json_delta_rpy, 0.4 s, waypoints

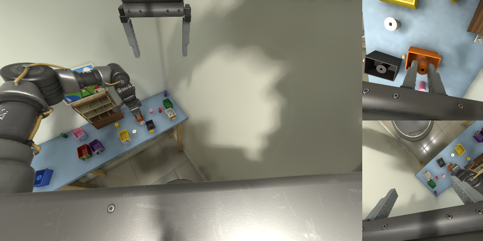R 440 30 513, 0 0 -100, 0 100 0, 110. L 573 239 64, 0 0 -100, 87 49 0, 21. Base. Camera 120 -4 671, 55 -3 -84, -6 -100 0

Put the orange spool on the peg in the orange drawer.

{"left": {"position": {"x": 0.5, "y": -0.6, "z": -22.1}, "rotation": {"roll": 0.0, "pitch": -0.1, "yaw": 0.0}, "grip": 0.17}}
